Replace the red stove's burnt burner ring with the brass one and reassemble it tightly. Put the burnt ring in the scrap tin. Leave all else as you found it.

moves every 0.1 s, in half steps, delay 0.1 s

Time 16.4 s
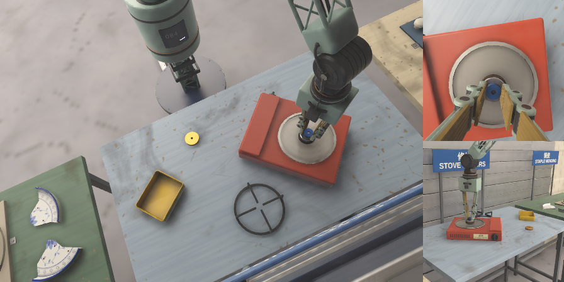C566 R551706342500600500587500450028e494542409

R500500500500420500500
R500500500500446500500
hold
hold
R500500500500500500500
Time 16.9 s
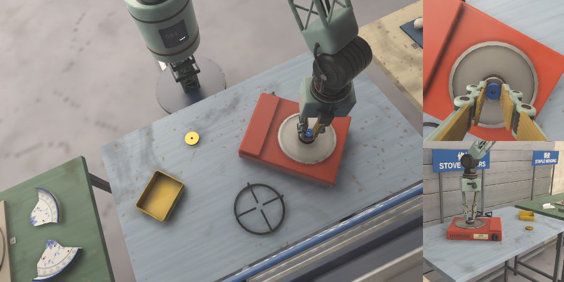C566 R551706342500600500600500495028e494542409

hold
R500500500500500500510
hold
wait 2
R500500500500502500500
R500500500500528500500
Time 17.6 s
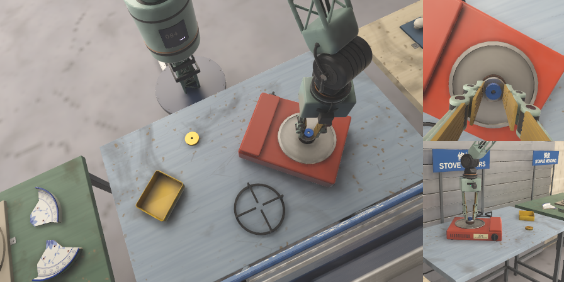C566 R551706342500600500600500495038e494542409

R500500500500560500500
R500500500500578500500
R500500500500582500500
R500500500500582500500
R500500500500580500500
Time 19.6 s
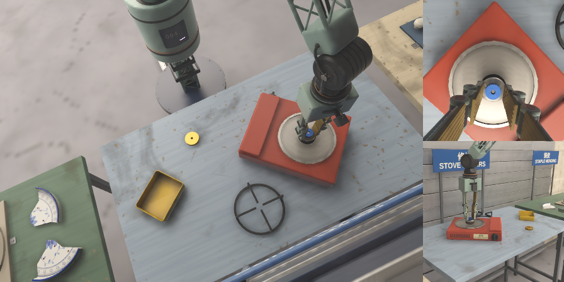C566 R551706342500600500401500489038e494543409

R500500500500582500500
R498500499500582500500
R500500500500580500500
R500500500500580500500
R500500500500580500500
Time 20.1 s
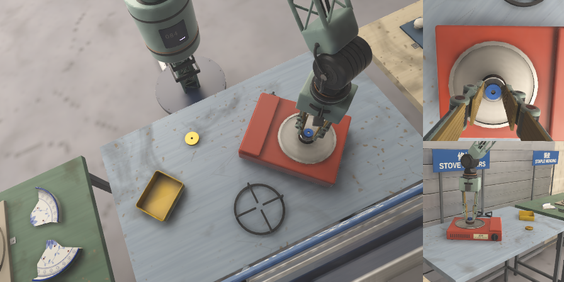C566 R551706342500600500421500561038e494542409

R500500500500582500500
R500500500500582500500
R500500500500580500500
R500500500500580500500
R500500500500580500500
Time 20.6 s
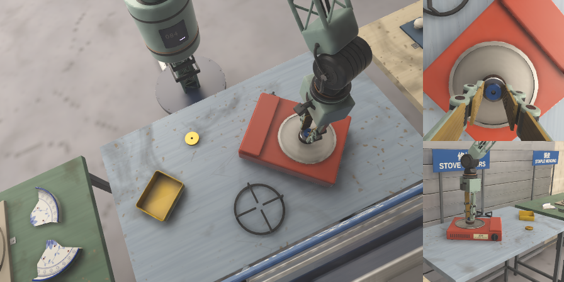C566 R551705342500600500486500599038e494542409

R500500500500560500500
R500498500500526500500
R500500500500506500500
R500502500500500500479
hold
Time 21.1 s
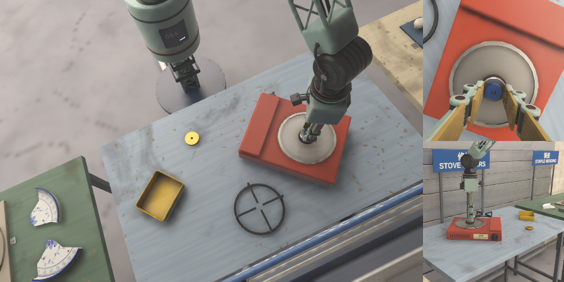C566 R551706342500600500514500599038e494542409

hold
hold
hold
hold
hold
R500498500500478500500
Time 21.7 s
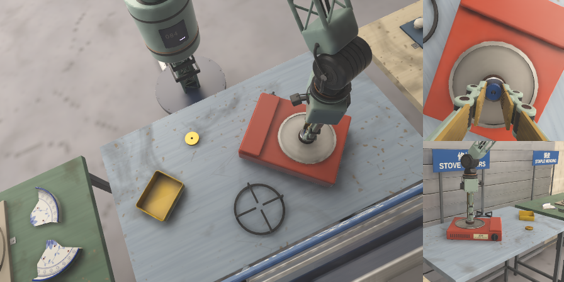C566 R551706342500600500513500599028e494542409

R500498500500446500500
R500498500500424500500
R500498500500418500500
R500498500500420500500
R500498500500420500500
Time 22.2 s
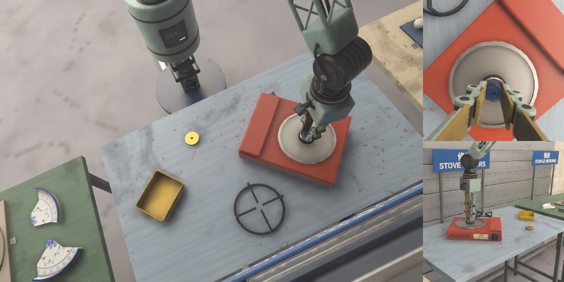C566 R551706342500600500457500590028e494542409

R500498500500418500500
R500498500500418500500
R500498500500420500500
R500498500500420500500
R499498502500418500500
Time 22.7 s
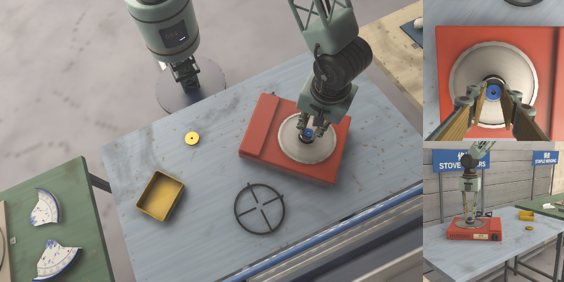C566 R551706342500600500407500536028e494543409

R499498502500418500500
R499498502500420500500
R499498502500420500500
R499498502500418500500
R499498502500418500500
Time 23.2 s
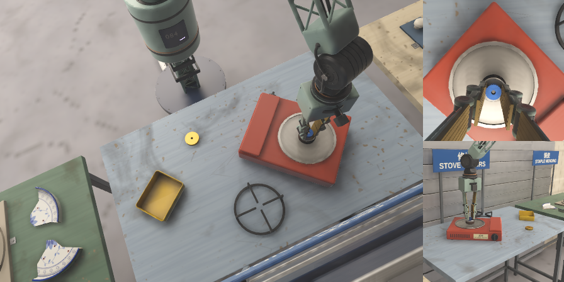C566 R551706342500600500408500461028e494543409

R499498502500418500500
R499498502500420500500
R499498502500420500500
R499498502500418500500
R499498502500418500500
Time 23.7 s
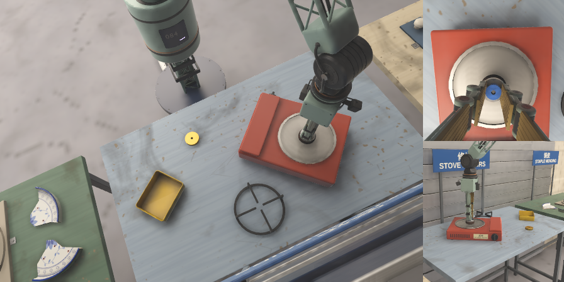C566 R551706342500600500461500408028e494542410

R497498500500420500500
R497498500500420500500
R497498500500420500500
R500498500500418500500
R500498500499418502500
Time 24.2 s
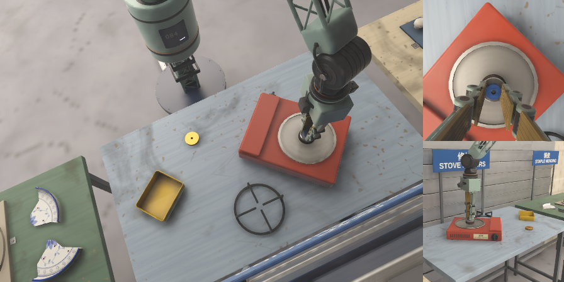C566 R551705342501600500536500407028e494542409

R500498500499418502500
R500498500500420500500
R500498500501420498500
R500498500500420500500
R500498500499418502500
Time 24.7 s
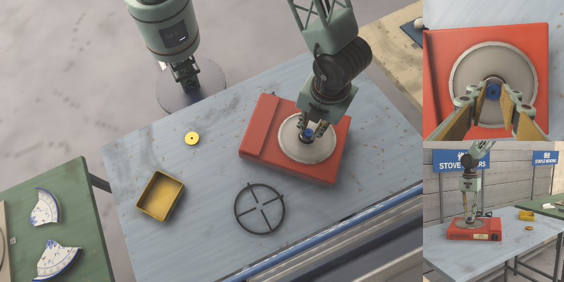C566 R551705342501600501591500458028e494542409

R500498500499434502500
R500498500500466500500
hold
hold
hold
